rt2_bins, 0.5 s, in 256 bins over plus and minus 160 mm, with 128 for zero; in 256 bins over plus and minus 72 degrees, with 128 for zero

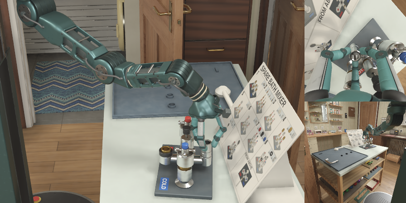R 634 -368 110, 7 -19 -98, -99 -14 -4, 26, tips 0 -22 152, 18 10 152, -19 11 152. Base. Camera 467 -1632 956, 0 88 -48, 100 -1 -1

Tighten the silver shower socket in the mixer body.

0 128 128 128 134 119 76 237 128 128 128 129 129 129 127 129 129 128 128 128
